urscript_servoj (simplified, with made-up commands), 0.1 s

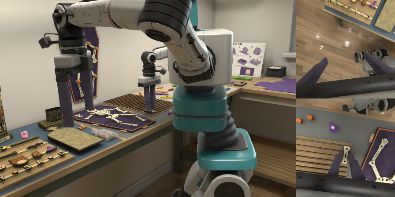R joints 69 89 -81 134 81 -81 -104, 299 -352 37, 0 0 -100, 51 86 1, 28. L joints -13 117 27 114 119 -90 34, 360 362 237, 0 0 -100, 0 -100 0, 128. Torso joints 324. Base. Camera 31 1057 478, 19 -95 -27, -98 -18 -4
right: servoj([1.2031, 1.5513, -1.4116, 2.3340, 1.4199, -1.4194, -1.8139])
right: rq_move(199)
left: servoj([-0.2296, 2.0353, 0.4726, 1.9962, 2.0685, -1.5666, 0.5896])
left: rq_move(0)
set_torso([0.324])
set_base([0.000, 0.000, 0.0000])

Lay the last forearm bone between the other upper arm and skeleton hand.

right: servoj([1.2013, 1.5476, -1.4129, 2.3320, 1.4172, -1.4201, -1.8100])
set_base([0.000, 0.000, -0.0004])
